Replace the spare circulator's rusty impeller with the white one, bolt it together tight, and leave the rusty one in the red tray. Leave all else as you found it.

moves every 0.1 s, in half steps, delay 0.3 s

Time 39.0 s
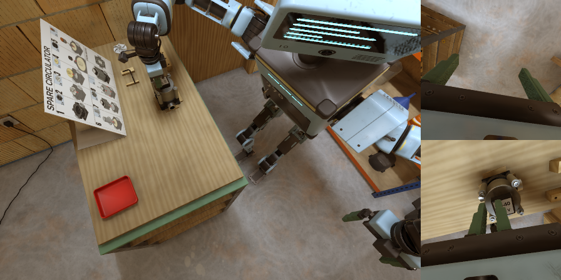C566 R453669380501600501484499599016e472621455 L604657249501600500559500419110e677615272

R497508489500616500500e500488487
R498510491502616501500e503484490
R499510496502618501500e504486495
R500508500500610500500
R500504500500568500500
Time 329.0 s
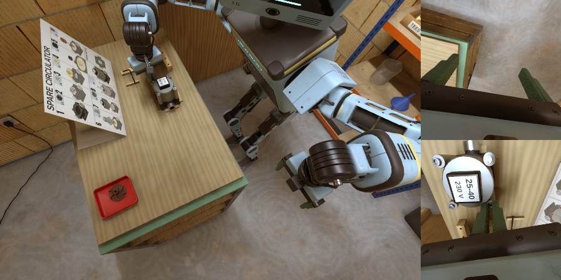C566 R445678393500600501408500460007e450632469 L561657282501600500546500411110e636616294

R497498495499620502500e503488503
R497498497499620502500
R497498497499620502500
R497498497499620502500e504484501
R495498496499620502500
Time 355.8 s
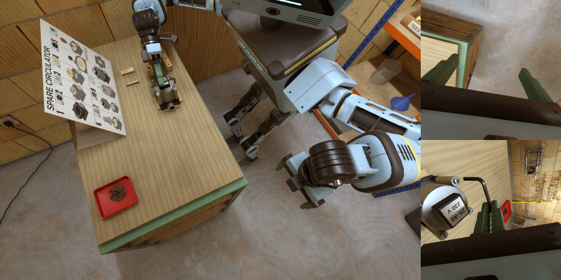C566 R459665376532557424531418451004e451655490 L561657282501600500546500411110e636616294

R501508498
hold
hold
R502506501498502501500
R502512501496504501500
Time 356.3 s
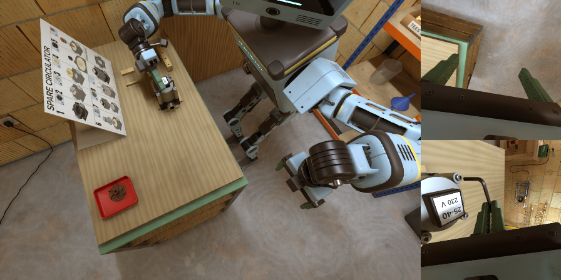C566 R459667374547553429538416462004e451659485 L561657282501600500546500411110e636616294

R502512501
R499510502
R500508500
R500508500500502500500
R494506505500516500500
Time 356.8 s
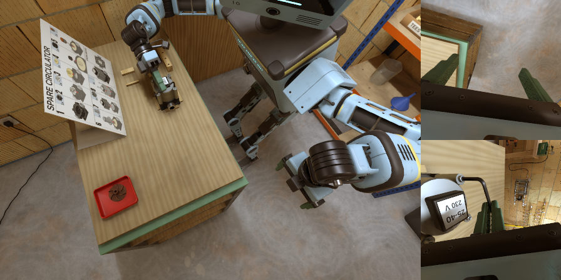C566 R460669374546552428538415463004e451661487 L561657282501600500546500411110e636616294

R491502510500530500500e508484542
R488502513500536500500e511478547
R487502515502538499500
R488502517502538499500
R490500518502536499500
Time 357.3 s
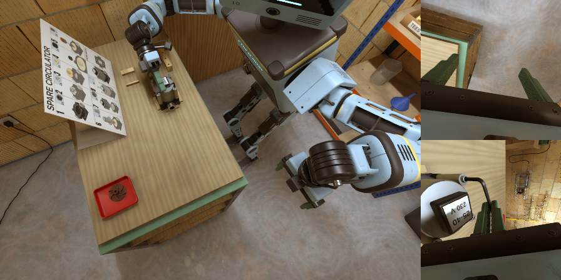C566 R459671375535551421532415459004e453659494 L561657282501600500546500411110e636616294

R494500513502522499500
hold
hold
R502500499502490499500
R507500492502478499500
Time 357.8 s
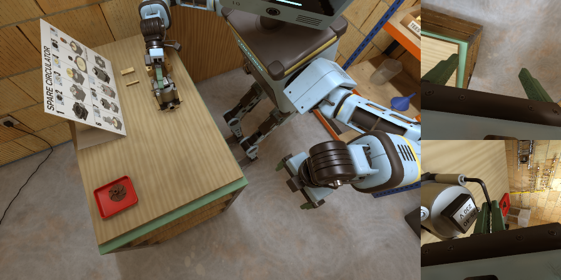C566 R457671377513551415521415452004e455655500 L561657282501600500546500411110e636616294

R506496494501482498500
R505490497
R502486501
R500484500
hold
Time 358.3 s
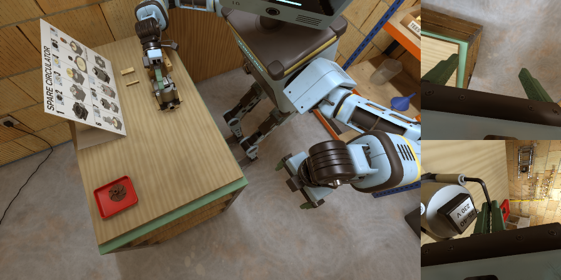C566 R457670376523552417525415454004e454656497 L561657282501600500546500411110e636616294

hold
R500500500
hold
R499496502500498500500
R489484503500496500500
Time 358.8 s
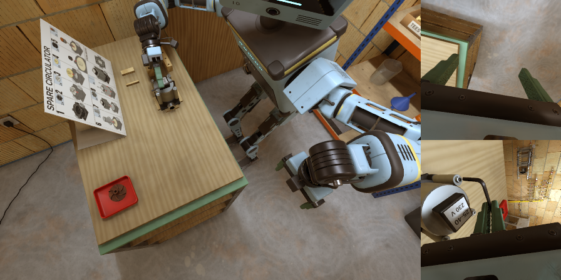C566 R457668376523552417525415454004e454656497 L561657282501600500546500411110e636616294

R474474509500494500500
R449480518500490500500
R425492525500486500500
R419500526500486500500e494504484
R426504524500486500500e493498481
R449512516500490500500e496506484
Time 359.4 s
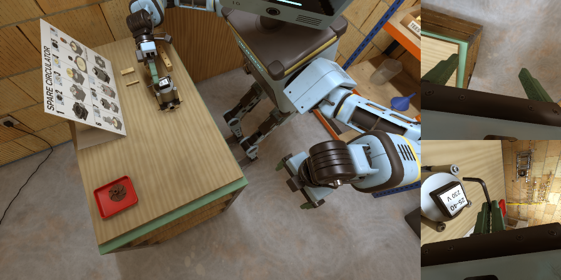C566 R449664379528552419528415455004e453656495 L561657282501600500546500411110e636616294

R472520508e498510491
R489516503500498500500
hold
R500500500
hold
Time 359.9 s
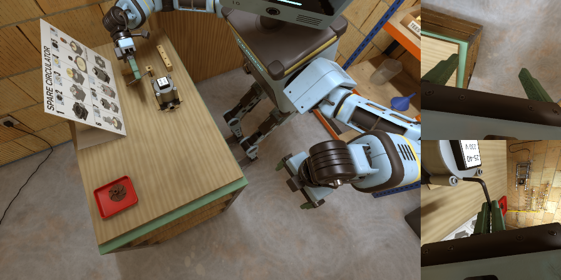C566 R435667383535552422532415458004e452657492 L561657282501600500546500411110e636616294

R500502500499502502500
R499506502499508504500
R499514502496512505500
R499514502497510503500
R499510502
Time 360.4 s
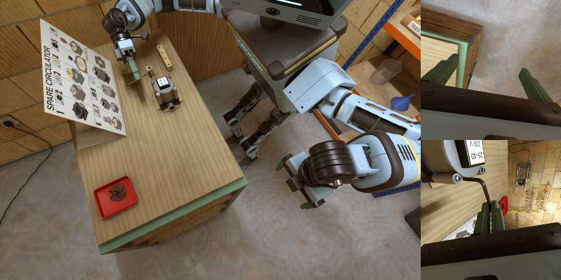C566 R435667383534551421532415458004e453658493 L561657282501600500546500411110e636616294

R500506500
R498508499500502500500
R496506505500516500500
R492504512500532500500
R491504516501538502500
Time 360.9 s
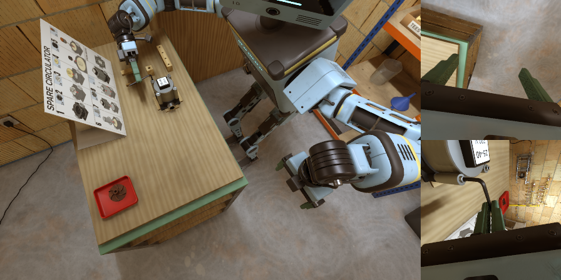C566 R435670384528551419531415458004e454659496 L561657282501600500546500411110e636616294

R490504518502538501500
R492506519502538501500
R494506519502538501500
R494506519502538501500
R496506520502538501500
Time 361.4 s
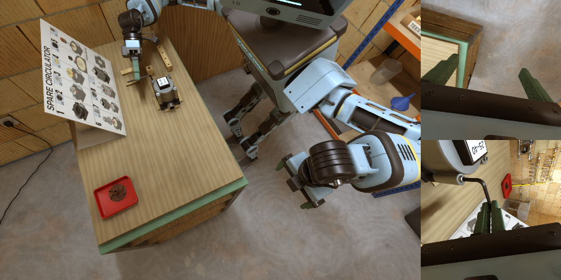C566 R433670387503550414517415451004e458655507 L561657282501600500546500411110e636616294

R498504520502536501500
R501500519502538499500
R501502519502538499500
R501502519501538498500
R502502520501540498500e495500490
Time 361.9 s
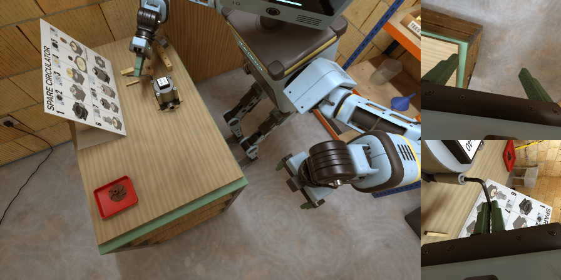C566 R431670391473550418500415448004e461653512 L561657282501600500546500411110e636616294

R503500518501538498500
R503500511501524498500
hold
hold
R503500509500518500500
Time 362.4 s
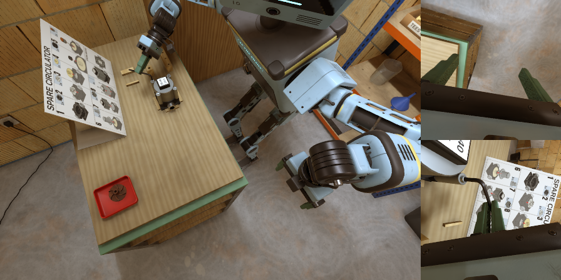C566 R432670396447551432482415450004e460654510 L561657282501600500546500411110e636616294

R505500518500534500500
R509500519500540500500
R509500517501538498500
R507500512501526498500
hold
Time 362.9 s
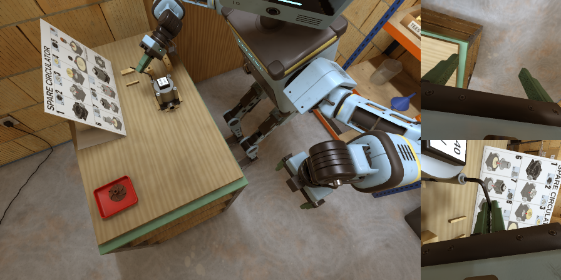C566 R432670398437550441475415454004e457655505 L561657282501600500546500411110e636616294

hold
hold
R497500495501488498500
R493498488501476498500
R495494490498482499500
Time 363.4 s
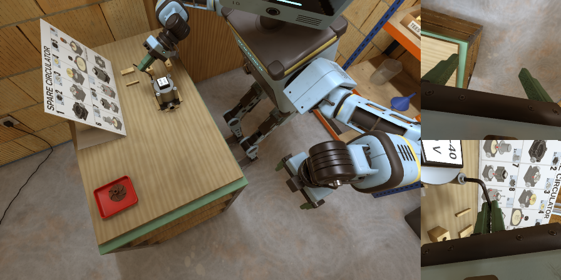C566 R433670400429551451468415458004e456656501 L561657282501600500546500411110e636616294

R497490495
R501488498
R500486500
R499490502
hold
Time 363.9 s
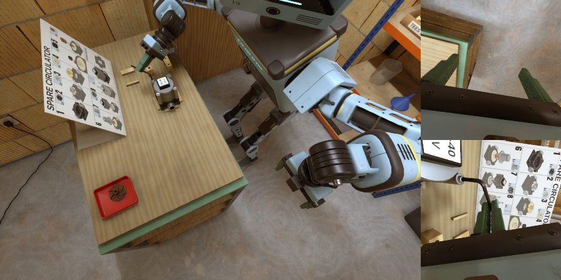C566 R432669398436551443473415455004e457655505 L561657282501600500546500411110e636616294

hold
hold
R483486514516488509500
R466472529530476518500e515462534
R452464540539466524500
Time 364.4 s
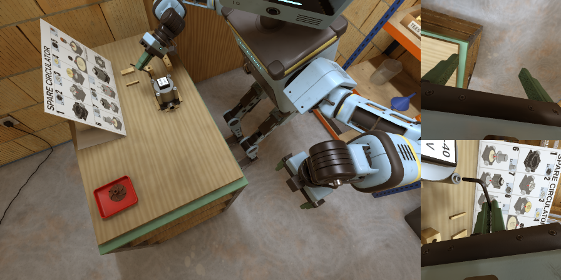C566 R432668398436551443473415455004e457654505 L561657282501600500546500411110e636616294

R449468543541464525500
R458480535526478510500
R472496523503500490500
R483504514475528465500
R491508510454552444500
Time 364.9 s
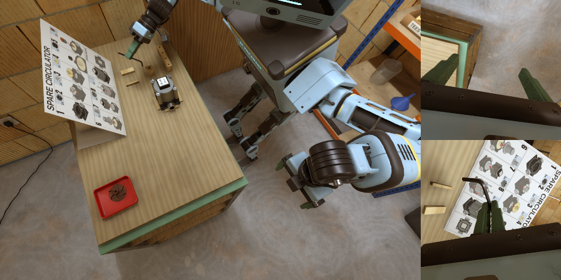C566 R421660407441557443501430428004e461646514 L561657282501600500546500411110e636616294

R493510508447562434500
R494510506445566433500
R494510506447566434500e499504498
R494512506449568434500e499502498
R494512506449570434500
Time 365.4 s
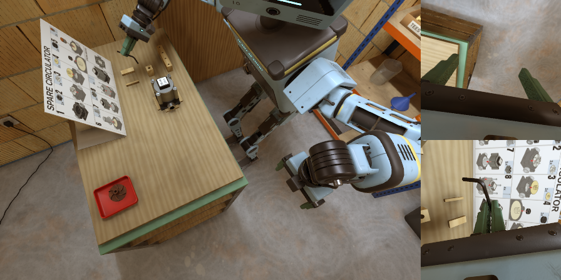C566 R418662410447564445440425471004e462648514 L561657282501600500546500411110e636616294

R496514505451570435500
R496516505453572436500
R494516505453574436500
R494516505455574434500
R496518507457576435500e499506498
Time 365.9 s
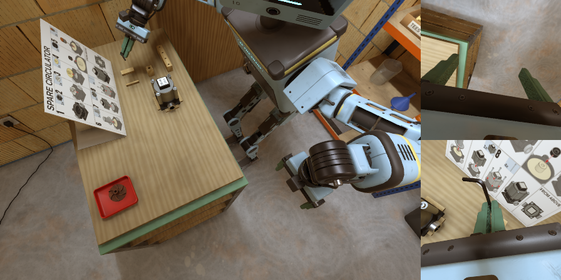C566 R417666412453570446414478547004e461651513 L561657282501600500546500411110e636616294

R496518507458578437500e499504498
R496516507460578438500e499508498
R496518505461578436500e497510495
R494516505462580438500
R497516503464582439500
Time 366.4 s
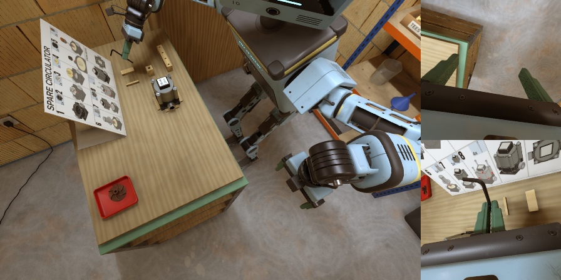C566 R415671413460576448473544586004e461653512 L561657282501600500546500411110e636616294

R497518503466582440500
R499520504469576445500
R498524506475566453500
R496542505486540471500
R495562503
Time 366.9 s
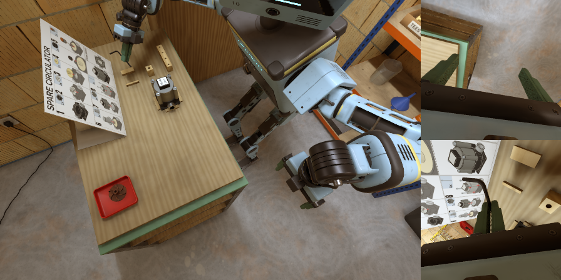C566 R414676414467580450561559553004e460656510 L561657282501600500546500411110e636616294

R498580501e512520514
R500586500e512518514
R500572500e510520509
R500552500498500499500
R500526500
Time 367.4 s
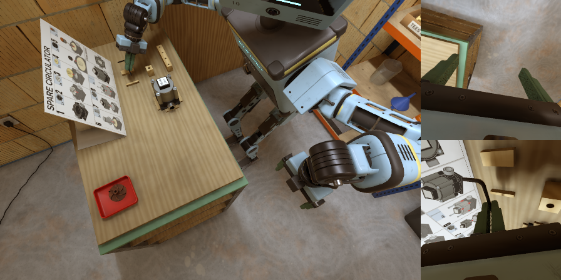C566 R414693415468581451576553538004e462661512 L561657282501600500546500411110e636616294

hold
hold
hold
hold
R500502500
R500504500502502501500
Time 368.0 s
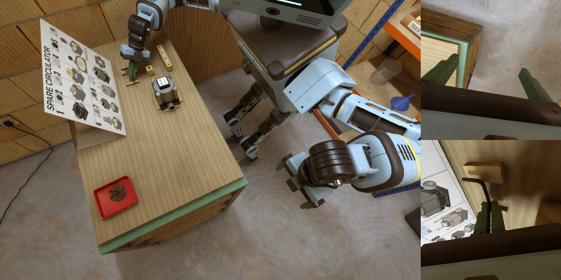C566 R414700415469581450576553537004e463664513 L561657282501600500546500411110e636616294

R500508500
R500510500
R500512500
R500512500
hold
hold
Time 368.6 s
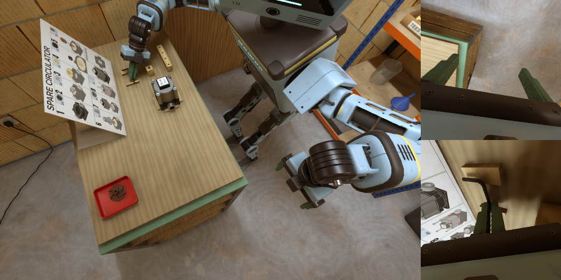C566 R414702415468581451577553537004e463664512 L561657282501600500546500411110e636616294

hold
R500502500500500500510
R500502500500500500508
hold
hold
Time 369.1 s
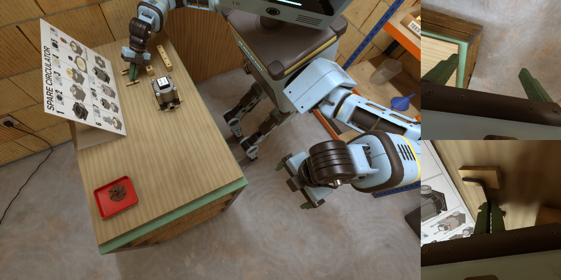C566 R414703415468581451577553537005e463665512 L561657282501600500546500411110e636616294

R505494506
R512476516
R516452524500500500540
R516432524500500500540
R510420516500500500540
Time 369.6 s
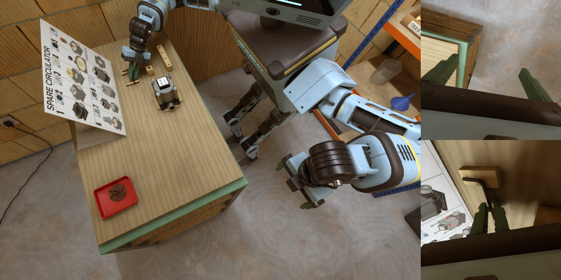C566 R415700417468581451576553537012e464664514 L561657282501600500546500411110e636616294

R505416506501500498540
R500414500501500498537e488472490
R500418500e487470488
R500430500
R500448500
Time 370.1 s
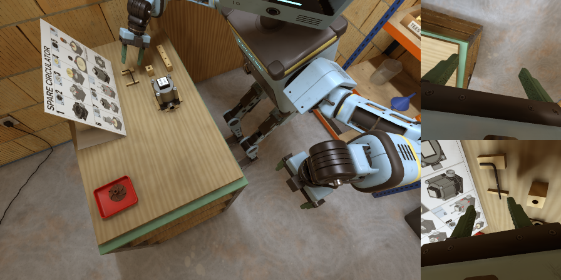C566 R417680420468581451577552537072e463657515 L561657282501600500546500411110e636616294

R498466499
R498486499
R500496500
hold
hold
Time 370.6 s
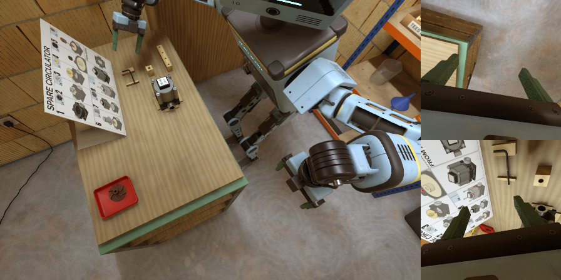C566 R417667420468582451577552537080e461653513 L561657282501600500546500411110e636616294

hold
R500502500
hold
hold
hold
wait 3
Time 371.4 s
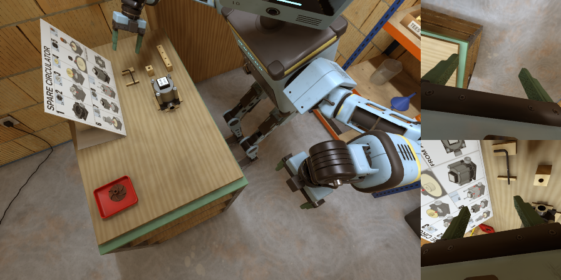C566 R417667420468581451577552537080e461653513 L561657282501600500546500411110e636616294

hold
hold
hold
hold
hold
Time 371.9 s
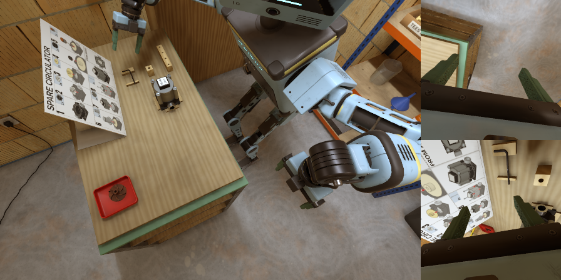C566 R417667420468581451577552537080e461653513 L561657282501600500546500411110e636616294

done
